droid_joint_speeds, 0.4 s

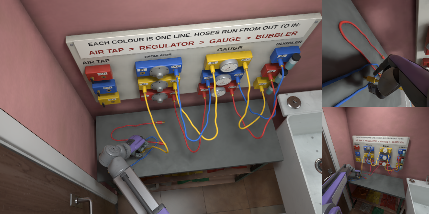R joints -24 77 158 -44 -80 54, 663 134 35, -28 -39 -88, 86 -51 -5, 10, tips 15 28 122, 15 68 123, 7 37 87, -9 31 78, -18 32 70. Torso joints 687. Base. Camera 327 128 1277, 38 -9 -92, -24 -97 0

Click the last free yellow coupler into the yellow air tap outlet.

[-0.03, 0.00, -0.005, 0.00, -0.02, 0.02, 0.90, 0.000, 0.002, 0.000, 0.000, 0.000, 0.000, 0.000, 0.000, 0.000, 0.000, 0.000, 0.000, 0.000, 0.000, 0.000, 0.000, 0.000, 0.000, 0.000]
